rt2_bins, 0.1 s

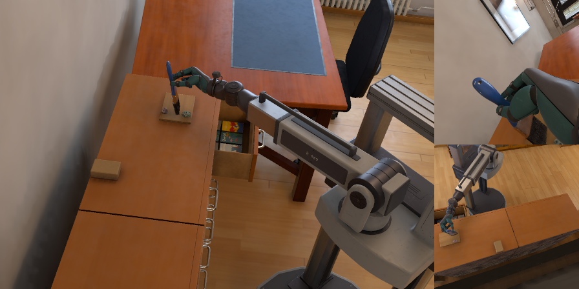R 183 -791 174, 83 -52 -18, -52 -85 3, 17, tips 15 27 125, 20 58 122, 4 59 122, -8 29 71, -17 31 62. Camera 1129 422 1360, -50 -51 -70, -76 64 9

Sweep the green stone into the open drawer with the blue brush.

0 128 128 124 128 128 128 249 128 128 128 128 128 128 128 128 128 128 128 128 128 128 128
